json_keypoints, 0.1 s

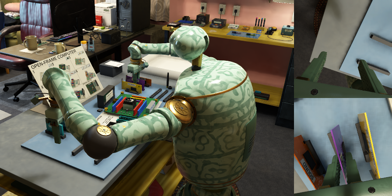R 603 -372 879, -1 0 -100, 10 100 0, 13. L 442 421 1003, 0 0 -100, 17 -99 0, 63. Base. Camera -240 1085 1595, 42 -80 -44, -88 -47 2
{"right": {"points": [604.0, -371.9, 999.3, 601.7, -388.6, 879.4, 605.0, -356.1, 879.3]}, "left": {"points": [441.7, 420.7, 1122.6, 448.8, 379.7, 1002.6, 435.0, 461.8, 1002.6]}, "base": [0.0, 0.0, 0.000]}

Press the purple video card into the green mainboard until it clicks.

{"right": {"points": [604.4, -371.5, 996.9, 602.3, -388.2, 877.0, 605.5, -355.8, 876.9]}, "base": [0.2, 0.0, 0.000]}
